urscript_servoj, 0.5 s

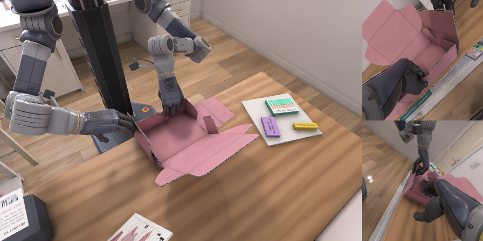R joints 38 64 -42 72 91 -98 -59, 530 -172 111, 2 21 -98, 10 97 21, 59, tips 15 9 125, 21 84 125, 4 84 125, -13 85 122, -27 87 109. L joints 22 59 -65 101 37 -93 46, 497 29 51, -7 -3 -100, -97 24 6, 0, tips 16 -40 123, 21 -53 125, 4 -49 125, -12 -45 121, -27 -49 109. Torso joints 458. Base. Camera 948 -236 639, -51 38 -77, 57 82 2
servoj([0.6597, 1.1089, -0.7391, 1.2496, 1.5945, -1.7173, -1.0261]) # right
rq_move(97) # right
set_thumb([0.015, 0.009, 0.125]) # right
set_index([0.021, 0.084, 0.125]) # right
set_middle([0.004, 0.084, 0.125]) # right
set_ring([-0.013, 0.085, 0.122]) # right
set_little([-0.027, 0.087, 0.109]) # right
servoj([0.3821, 1.0355, -1.1311, 1.7663, 0.6401, -1.6224, 0.7985]) # left
rq_move(255) # left
set_thumb([0.016, -0.040, 0.123]) # left
set_index([0.021, -0.053, 0.125]) # left
set_middle([0.004, -0.049, 0.125]) # left
set_ring([-0.012, -0.045, 0.121]) # left
set_little([-0.027, -0.049, 0.109]) # left
set_torso([0.458])
set_base([0.000, 0.000, 0.0000])

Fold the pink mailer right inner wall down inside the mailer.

servoj([0.5439, 1.1539, -0.7539, 1.1638, 1.6420, -1.7048, -1.0727]) # right
set_thumb([0.015, 0.010, 0.124]) # right
set_middle([0.004, 0.085, 0.126]) # right
set_little([-0.027, 0.086, 0.110]) # right
servoj([0.3846, 1.0222, -1.1448, 1.7602, 0.6337, -1.6151, 0.7973]) # left
set_thumb([0.020, -0.072, 0.106]) # left
set_index([0.019, -0.033, 0.116]) # left
set_middle([0.005, -0.038, 0.119]) # left
set_ring([-0.012, -0.043, 0.119]) # left
set_base([0.000, 0.000, -0.0001])
